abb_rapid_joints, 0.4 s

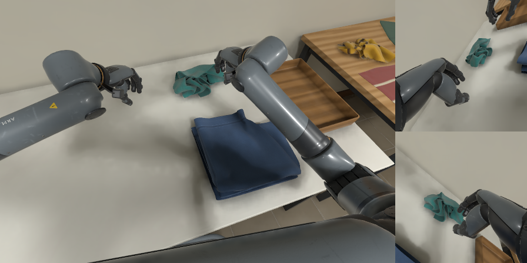R joints 20 35 -21 115 22 -68 26, 625 -179 965, 24 6 -97, 94 22 25, 32, tips 17 22 123, 26 71 125, 6 71 125, -15 71 121. L joints 41 65 -51 123 42 -56 46, 576 122 965, 11 -6 -99, -90 43 -12, 32, tips 16 -23 124, 26 -71 125, 6 -72 125, -15 -72 121. Torso joints 658. Base. Head -9 56. Camera 120 -11 1400, 55 -9 -83, -16 -99 0
T_ROB_R: MoveAbsJ [19.6,34.6,-21.0,114.9,21.6,-67.9,26.1], vmax, fine, tool0;
T_ROB_R: g_MoveTo 32.5;
T_ROB_R: Set_thumb [16.7,22.5,123.5];
T_ROB_R: Set_index [25.8,71.5,124.8];
T_ROB_R: Set_middle [5.6,71.4,124.8];
T_ROB_R: Set_ring [-14.8,71.4,120.6];
T_ROB_L: MoveAbsJ [40.9,65.0,-50.8,123.3,42.1,-55.8,45.9], vmax, fine, tool0;
T_ROB_L: g_MoveTo 32.3;
T_ROB_L: Set_thumb [16.3,-22.6,123.7];
T_ROB_L: Set_index [25.7,-71.2,124.7];
T_ROB_L: Set_middle [5.6,-71.5,124.7];
T_ROB_L: Set_ring [-14.8,-71.6,121.0];
Set_torso [657.8];
Set_base [0.0,0.0,0.0];
Set_head [-9.0,56.1];

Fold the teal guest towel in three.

T_ROB_R: MoveAbsJ [22.1,35.5,-20.1,107.1,26.6,-62.1,20.7], vmax, fine, tool0;
T_ROB_R: g_MoveTo 34.5;
T_ROB_R: Set_thumb [16.7,21.9,123.5];
T_ROB_R: Set_index [25.7,71.6,124.8];
T_ROB_R: Set_middle [5.6,71.8,124.8];
T_ROB_R: Set_ring [-14.7,71.9,120.7];
T_ROB_L: MoveAbsJ [43.5,53.9,-55.1,117.0,33.7,-57.3,48.9], vmax, fine, tool0;
T_ROB_L: g_MoveTo 34.3;
T_ROB_L: Set_thumb [16.8,-21.6,123.7];
T_ROB_L: Set_index [25.6,-71.2,124.7];
T_ROB_L: Set_middle [5.6,-72.6,124.7];
T_ROB_L: Set_ring [-14.7,-72.1,121.0];
Set_head [-9.0,56.0];
